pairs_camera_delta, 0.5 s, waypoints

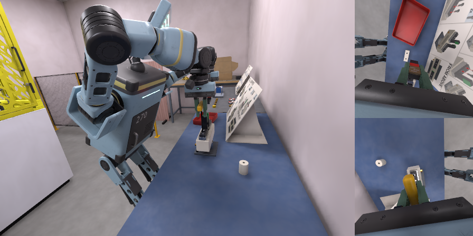R 97 -17 637, 11 93 35, -95 0 31, 17. L 181 -140 915, 10 93 35, 94 2 -33, 24. Base. Camera 430, -10 -93 -35

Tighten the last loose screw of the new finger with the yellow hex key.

R: position x=+0 y=-5 z=-2 rotation rx=-1.8 ry=-15.2 rz=-5.7 grip=-17 | L: position x=+0 y=+0 z=+0 rotation rx=+0.0 ry=+0.0 rz=+0.1 grip=-24
